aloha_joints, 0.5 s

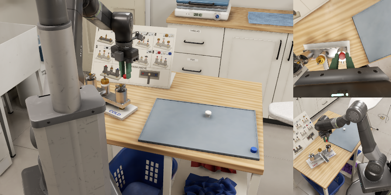R joints 35 35 85 0 61 26, 424 -339 168, -1 0 -100, -88 -48 1, 21. Torso joints 481. Base. Camera -660 67 737, 78 -36 -51, -42 -91 0
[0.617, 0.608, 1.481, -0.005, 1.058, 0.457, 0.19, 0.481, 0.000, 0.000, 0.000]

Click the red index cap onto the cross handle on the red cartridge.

[0.397, 0.660, 1.359, 0.002, 1.126, 0.672, 0.09, 0.481, 0.000, 0.000, 0.000]
